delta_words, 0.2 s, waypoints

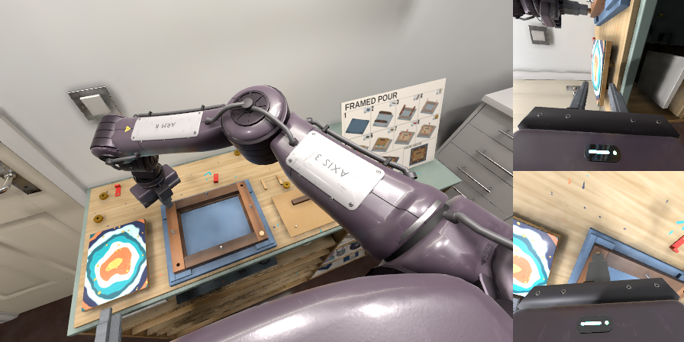R -263 560 325, 0 100 0, 64 0 77, 0. L -325 583 44, -35 16 92, 5 99 -15, 36. Base. Camera 634, 0 78 63, 100 0 0

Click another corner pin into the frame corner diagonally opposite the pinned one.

R right 1 down 11 tipaway 0 open 1 L left 1 away 1 tipaway 0 B500500500
